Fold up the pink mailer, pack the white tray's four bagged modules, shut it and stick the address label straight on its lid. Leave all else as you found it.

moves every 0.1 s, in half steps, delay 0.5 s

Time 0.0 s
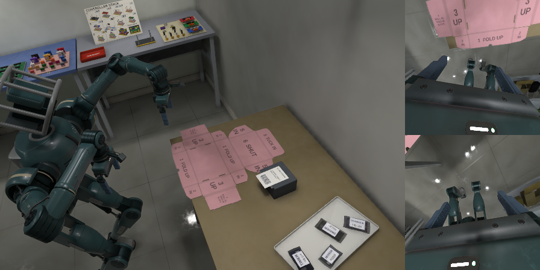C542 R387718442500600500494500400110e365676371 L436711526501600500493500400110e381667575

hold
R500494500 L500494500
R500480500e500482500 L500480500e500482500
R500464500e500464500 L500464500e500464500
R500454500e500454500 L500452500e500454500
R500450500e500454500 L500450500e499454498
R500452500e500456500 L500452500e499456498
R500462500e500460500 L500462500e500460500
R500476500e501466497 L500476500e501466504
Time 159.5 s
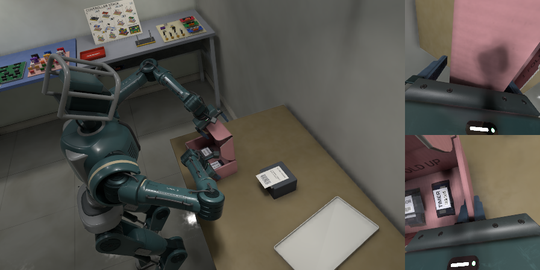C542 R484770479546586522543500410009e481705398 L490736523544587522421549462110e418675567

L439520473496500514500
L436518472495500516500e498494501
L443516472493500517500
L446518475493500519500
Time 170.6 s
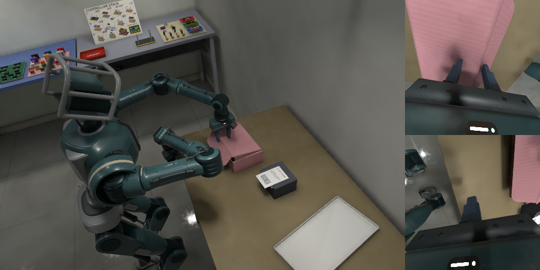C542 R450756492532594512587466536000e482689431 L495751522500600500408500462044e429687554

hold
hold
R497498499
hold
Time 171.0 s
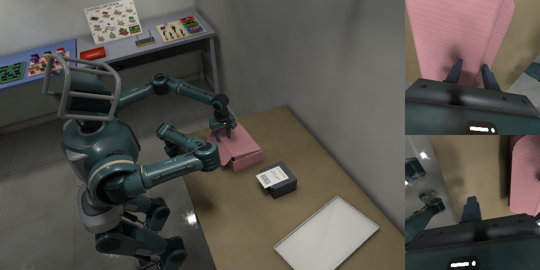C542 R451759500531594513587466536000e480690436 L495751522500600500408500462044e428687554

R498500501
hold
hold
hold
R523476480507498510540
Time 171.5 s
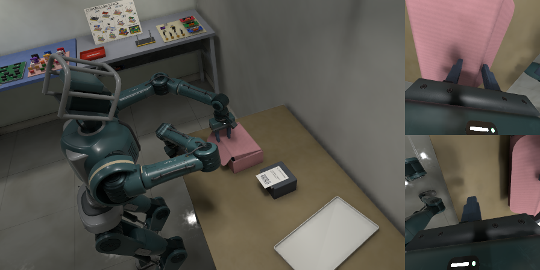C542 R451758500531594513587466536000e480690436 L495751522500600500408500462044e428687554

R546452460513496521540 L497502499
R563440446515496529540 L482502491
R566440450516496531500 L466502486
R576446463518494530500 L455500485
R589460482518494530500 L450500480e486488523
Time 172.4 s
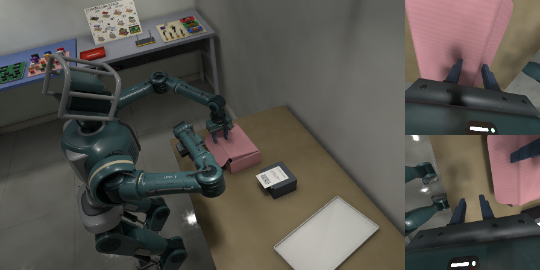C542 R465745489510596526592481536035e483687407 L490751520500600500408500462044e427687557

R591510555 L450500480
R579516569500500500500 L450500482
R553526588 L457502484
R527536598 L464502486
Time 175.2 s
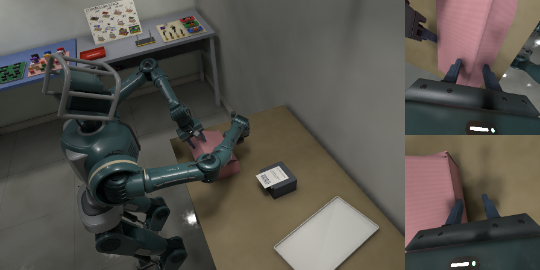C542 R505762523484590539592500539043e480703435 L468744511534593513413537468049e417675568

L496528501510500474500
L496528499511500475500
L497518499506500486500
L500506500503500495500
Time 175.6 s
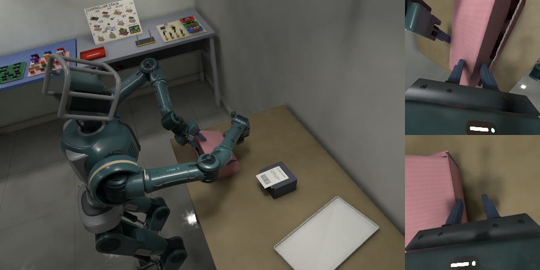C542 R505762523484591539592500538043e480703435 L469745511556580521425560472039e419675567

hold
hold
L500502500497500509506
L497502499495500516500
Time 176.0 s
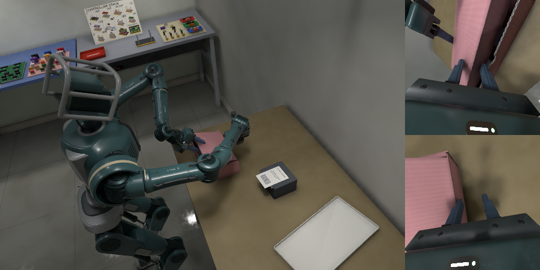C542 R505762523484591539592500538043e480703435 L468750511568569525435572476039e422679564

L497500499493500519500
R499496498500500500486 L496500499492502521507
R506466492501502496500 L494504500490500526500
R515434487500502487500 L489506497489500533505e490488509
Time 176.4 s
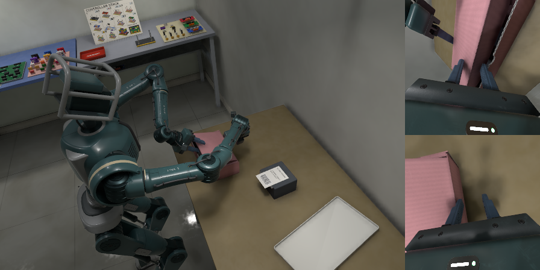C542 R505762523484591539592500538043e480703435 L468750511568569525435572476040e422680563

R524424476499506477500 L486508494488500535500e492490509
R530432463499508469500 L485508492486498536500
R542454449499510465500 L486510494486498536500
R550476438499510463500e506466433 L490512495488500535500e501506502
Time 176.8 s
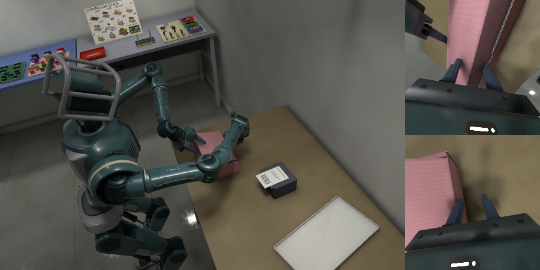C542 R505761522484591539592500538037e480703434 L467750511557580521425561473052e420679566

R552492433497510463500e504474434 L492514496488500535500e504514499
R553496430497508463500e501482437 L494518495488500533503e506522498
R553500430499508463500e497490438 L495528497488500529500e509530495
R550500434499508465500e494494443 L497536499492500519500e510528493
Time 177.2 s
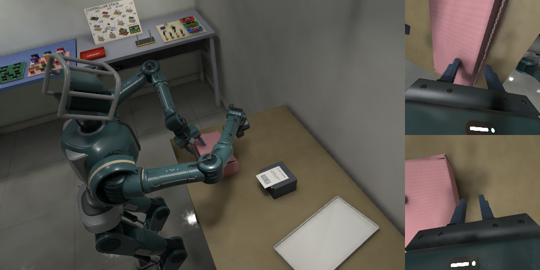C542 R512745514507592539592479533029e483692422 L464752510531594512411533468058e418678568

R531500459500506479500 L499524498497500509500e505518496
L496520501e502512499
hold
hold
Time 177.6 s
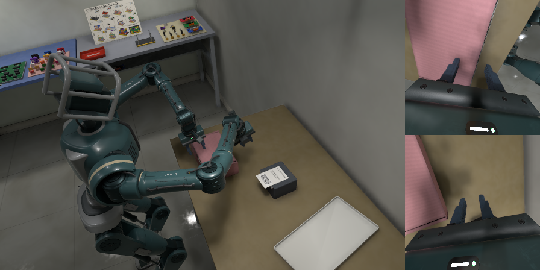C542 R523744499535586536584454527029e483687408 L463756509508600503406508466061e419682567

hold
hold
hold
hold
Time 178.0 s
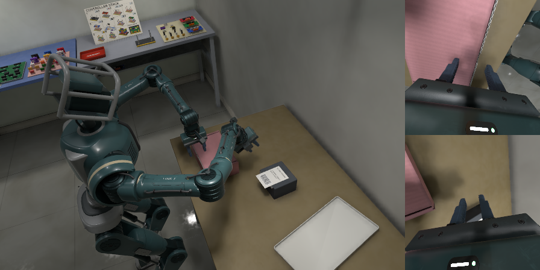C542 R527744494544582536580446525029e483687403 L463757509506600501406506466060e420683567

R504502501
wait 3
R524502471499504484500 L499484504
R547502443499508469500 L506452511500500506460
R553500429499510463500 L528438529
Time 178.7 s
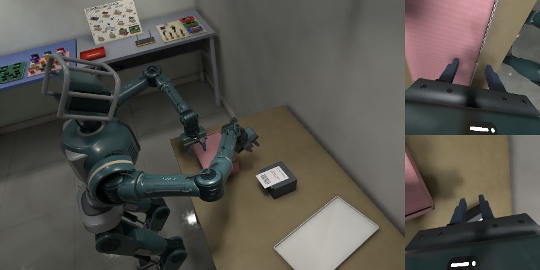C542 R527744494544583535580446525029e483687403 L463757509506600502406506466060e420683567

R551498429499510463500 L544452545
R550500434499510465500 L550470551498500501500e495488504
R548500439498508467500 L548480546
R530500461500504479500 L528490529
R510500486499502492500 L509498510
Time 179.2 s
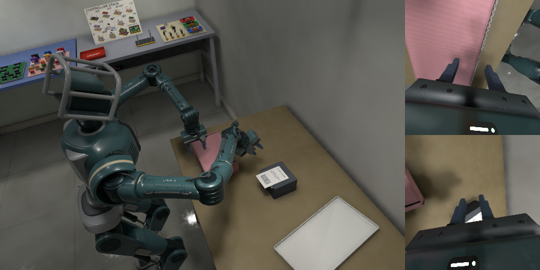C542 R532744488554577533575438523029e482688399 L464753510504600502406504466055e419681568

hold
L500500500
hold
hold
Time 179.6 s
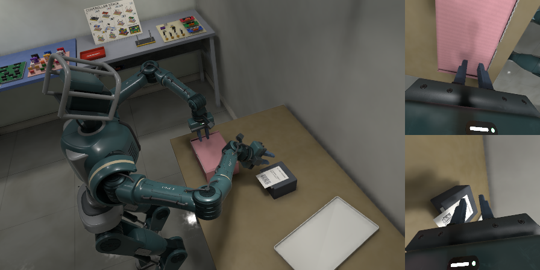C542 R544744473576559528555419519029e479692388 L474745521503600501406503466020e417678569

hold
R499500498 L500498500
hold
hold
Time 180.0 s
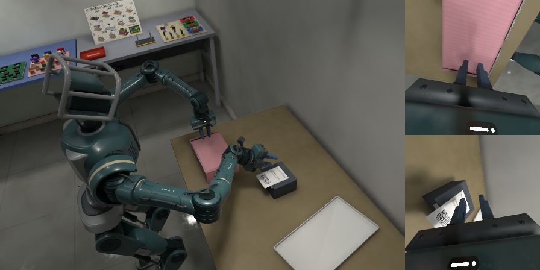C542 R544744472577557528554418519029e479693388 L475745521503600501406504466020e417678569

hold
B496500495
B483500482
B467499466
B455499453
B451499448
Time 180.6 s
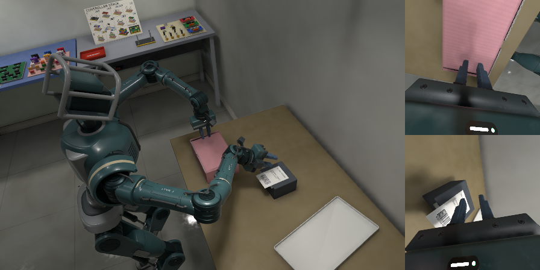C542 R544744472577557528554418519029e479692388 L475744521503600501406504466020e417678569

B454499452
B466499464
B483500481
hold
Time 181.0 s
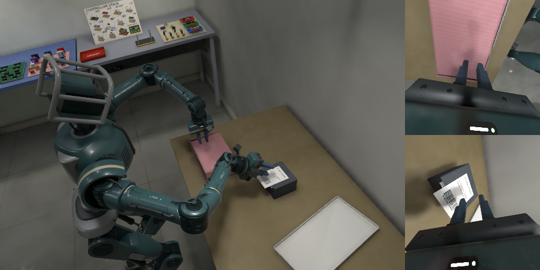C542 R536744456579558522555418515029e469692380 L470744510503600501404503473020e417678564

hold
hold
hold
hold
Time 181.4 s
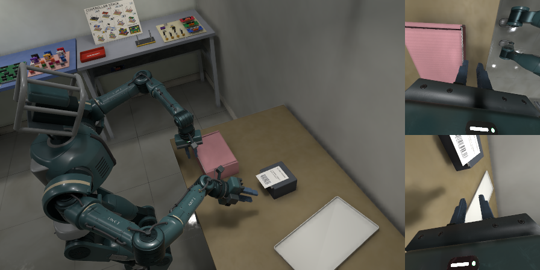C542 R517743427581557512557418508029e439692359 L459744490504600501401504485020e413678549

hold
R505500530503492489500
R510500558506484479500
R512506572507482475500
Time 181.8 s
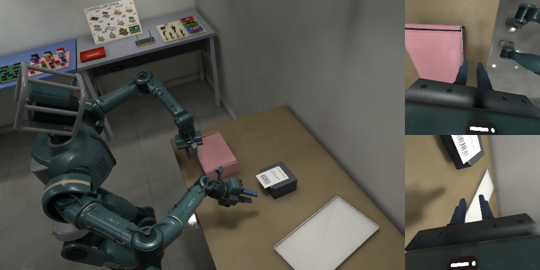C542 R518744428581557512557418508029e438693358 L460744490504600501401504485020e413678548

R514508571506482473500
R514516569508482472500
R513520567509482474500
R511526560505484477500e505544534
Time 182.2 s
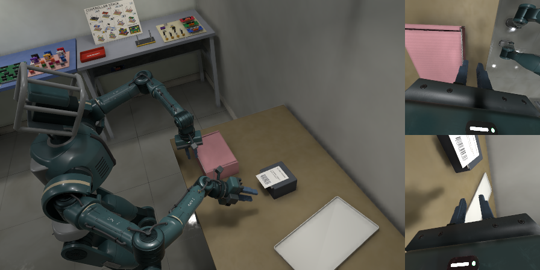C542 R519744434584551518550414509029e439695361 L460744490504600500401504485020e413678548

R509524548503488482500
R504516526501492491500
R501506508
hold
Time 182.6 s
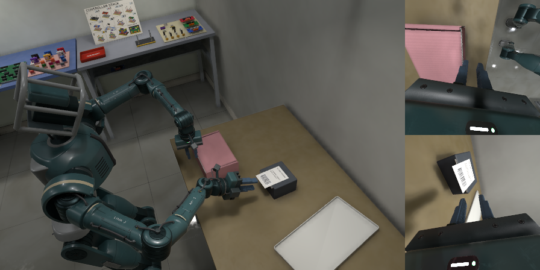C542 R522747449589532532531405510029e441706368 L460744490504600500401504485020e413678548

hold
R513526506505500488500
R524550515508500481500
R531546517506500487500
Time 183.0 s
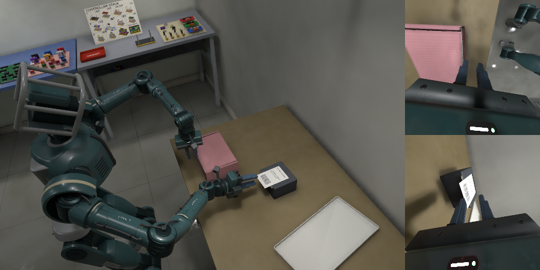C542 R524750455589525537523403510029e442710373 L460744490504600500401504485020e413678548

R532516515503500495500
R521502508
R508502504
hold
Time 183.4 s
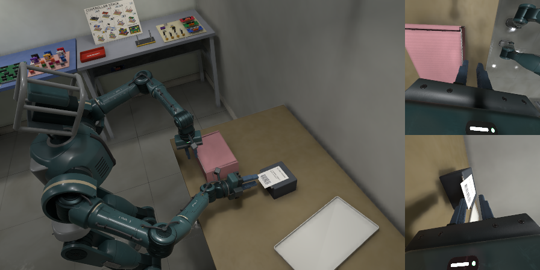C542 R525754456590519538517402508029e441713374 L460744490504600500401504485020e413678548

R500500500500500500470
hold
hold
hold
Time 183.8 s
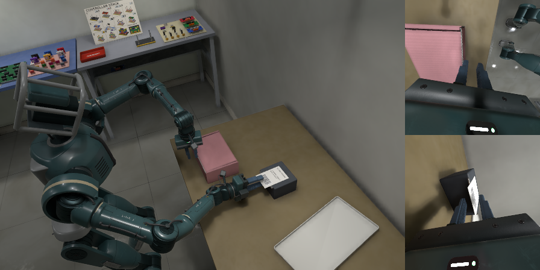C542 R531758459591514539513401506029e441721381 L460744490504600500401504485020e413678548

hold
hold
R500506500
R500490500
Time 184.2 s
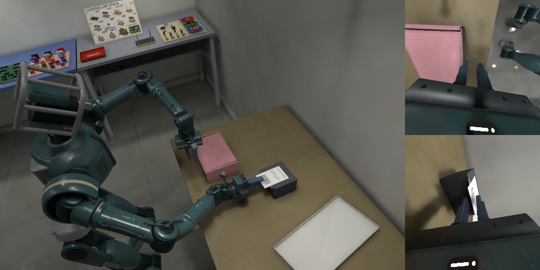C542 R531758459591514539513401506013e441721382 L460744490504600500401504485020e413678548

R503472501
R505454503e512466492
R505452503
R504450501
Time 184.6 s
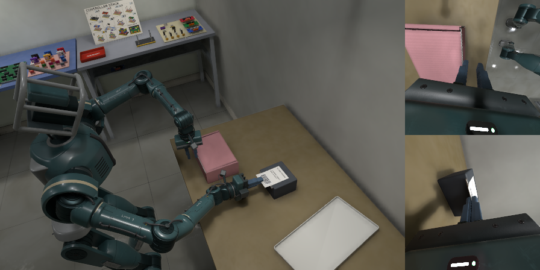C542 R531757459591513538512401505000e441721382 L460744490504600500401504485020e413678548

R503456501
R503472501
hold
hold
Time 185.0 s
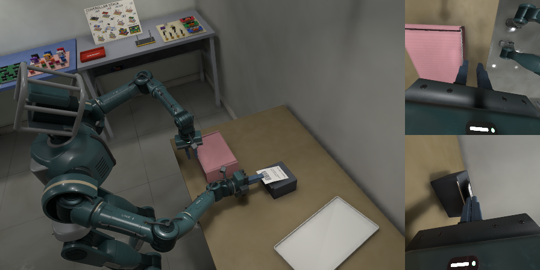C542 R532749460591514538513401506000e443715380 L460744490504600500401504485020e413678548

hold
R470490524 L519500527493496498479
R441480546500502500500 L539500557485492499500
R425478562e506494519 L549500575480490498500
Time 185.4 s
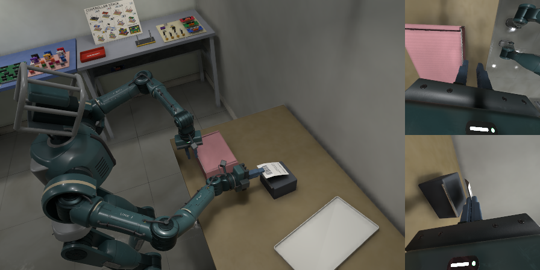C542 R532743460591514538513401506000e443712379 L460744490504600500401504485020e413678548

R419482563499502498500e507498527 L551502576478490497500
R416488567e505508536 L553500575478488497500
R416494567500504500500e504514547 L554500577478488497500
R414496567e504512553 L556498577480490496500
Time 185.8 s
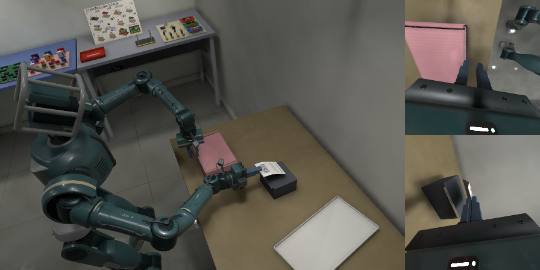C542 R528741463591514539513401505000e444711379 L463744494504600497402504483014e412679550

R414496567 L553500573480490498500
R416498567500502500500 L545500563482490497500
R416500567 L535500550487492498500
R416506567500502500500 L519500527493496498500
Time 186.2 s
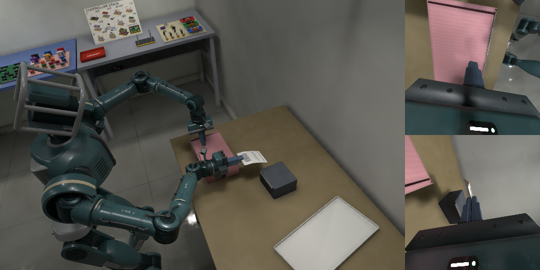C542 R508738478592514536513401506000e445712387 L475744513508598480404502474000e406685560

R418512564502504499500e484522576
R424520558
R436522550
R463516529
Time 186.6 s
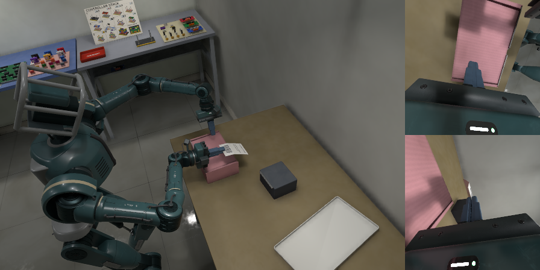C542 R492737491593514535513401505000e445715396 L484745527510595469405500468000e406689560

L500500500
R500500500
hold
hold
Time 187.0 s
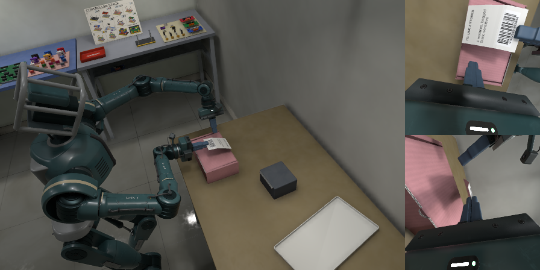C542 R475740504593514533513401505000e441720412 L485744529511594468406500467000e406690560

hold
R502500499
hold
hold
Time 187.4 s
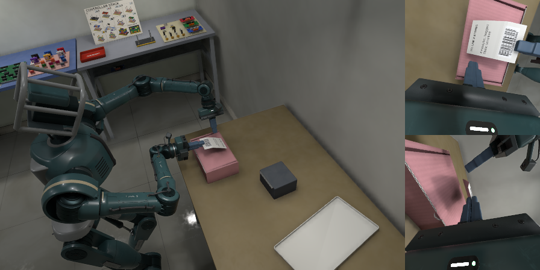C542 R472742506593514533513401504000e439722417 L485745529511594468406500467000e406690560

hold
R496530499
R489556497 L503502495
R486560496 L511512467
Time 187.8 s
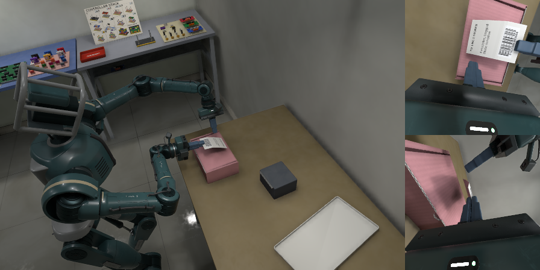C542 R472742507593514533513401505000e440722417 L485744529511594468406500467000e406690560

R489544497e490516503 L520522437e527504466
R493526498 L522534426
L520542433
L512548458
L505542484
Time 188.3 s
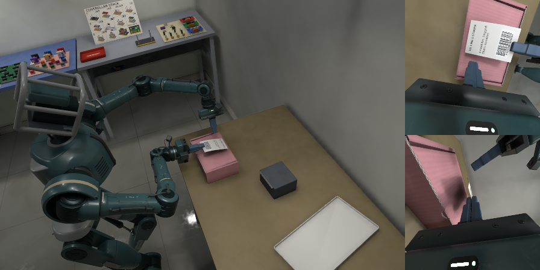C542 R470749506593514533513401504000e437727417 L486745528511594468406500466000e407691558

L501526497
hold
hold
R500494500500500500514
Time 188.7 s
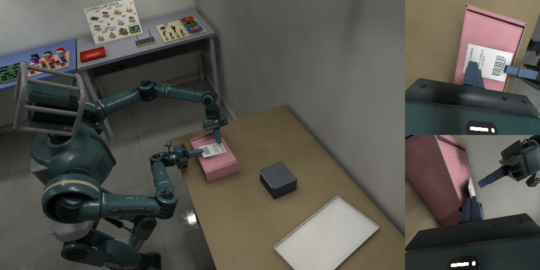C542 R469754506593514533513401504000e437728417 L490752514511594468406500467000e412693551

R500488500
hold
R496498499
R472500490
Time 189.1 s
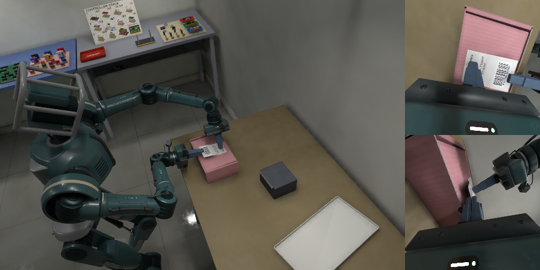C542 R469754506593514533513401504000e437728417 L491756512512594467406500466000e413695550

R453498477
R461482458
R483466440e520482452 L498512501
R507454431 L496494499
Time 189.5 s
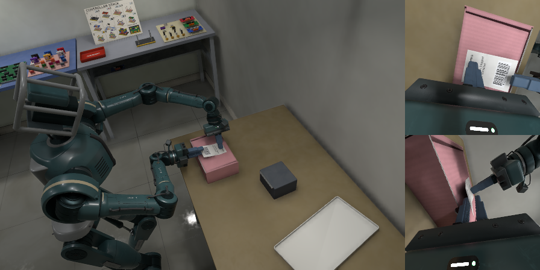C542 R469752506593514533513401504014e437727417 L491756512512594467406500466000e413695550

R522450430 L486478496
R522454438 L463478489
R516464453500500500540 L442496483e470484545
R511480475500500500540 L456522487
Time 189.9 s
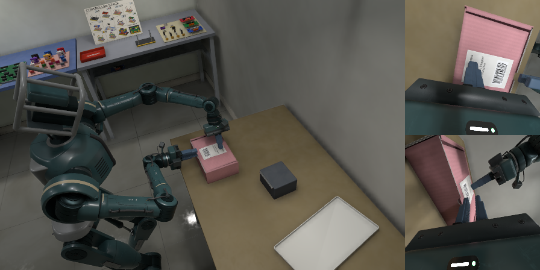C542 R461750501593514534513401505014e437728414 L491756512512594467406500466000e413695550

R504494492500502500540 L481534493
R500502500500502500540 L496528499
R500500500499500498534 L498512501
L494494500
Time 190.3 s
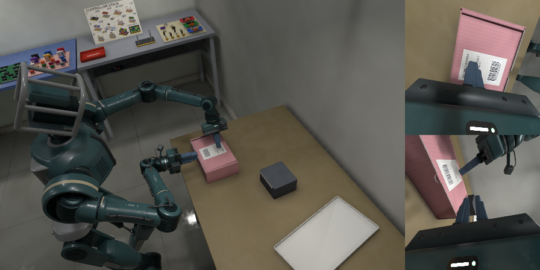C542 R464740485593514534513401505014e442721397 L485753510512594468406500467000e409693556

L487478498
L465478488
L446496482
L458522486501500502500
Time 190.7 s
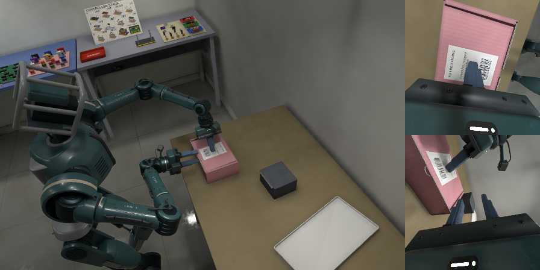C542 R465738483593514533513401505045e443720396 L481756509513594467406501466000e408694557

L482536495e494508506
L496528499
hold
R503500501
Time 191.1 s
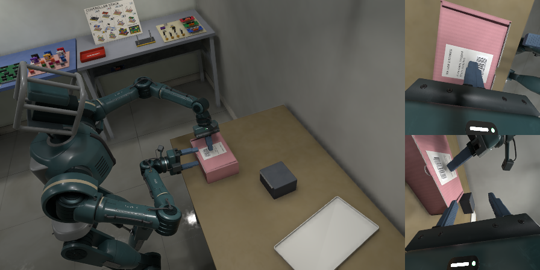C542 R465738483593514533513401505070e443720396 L478753508512594468406500467000e406692560

hold
hold
hold
hold
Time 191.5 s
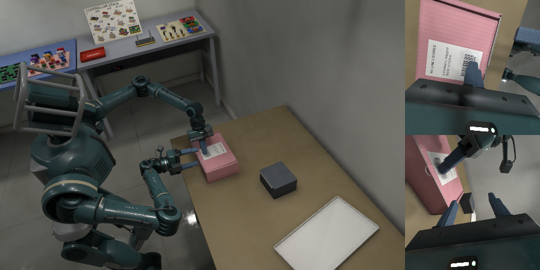C542 R465738483593514533513401505070e443721396 L472756506512594467406501466000e403693563

L495480504
L492444513501500502540
L482424537500500500540
L464434566500500500540e449468546
L455450584500502500540e437472552
L453458589500502500540
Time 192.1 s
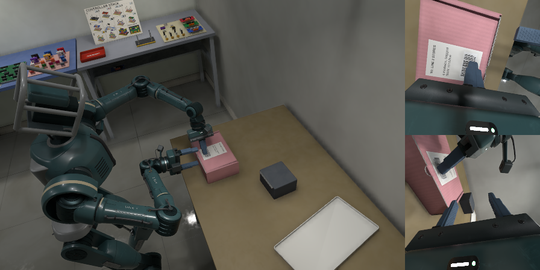C542 R465738483593514533513401505070e443721396 L471755506511594468406500467000e403692563

L453464584499500503540
L459470576499500503536
L475482546
hold
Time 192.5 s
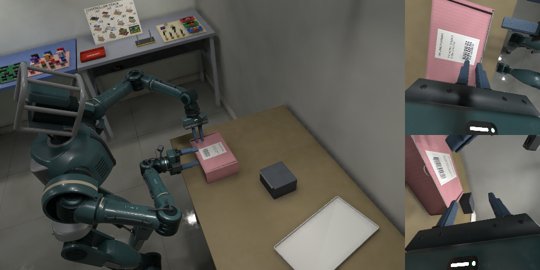C542 R465738483593514534513401505070e443721396 L465741519512594468406501467024e393686572

hold
hold
hold
hold
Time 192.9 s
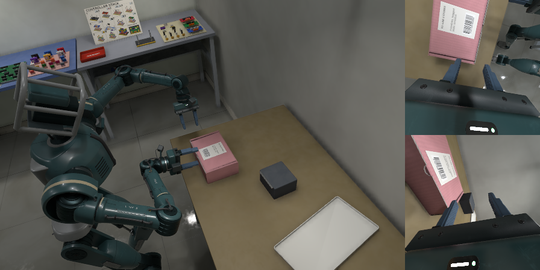C542 R465738483593514533513401505070e443721396 L456734534511594467406500467060e381685579

hold
hold
hold
hold
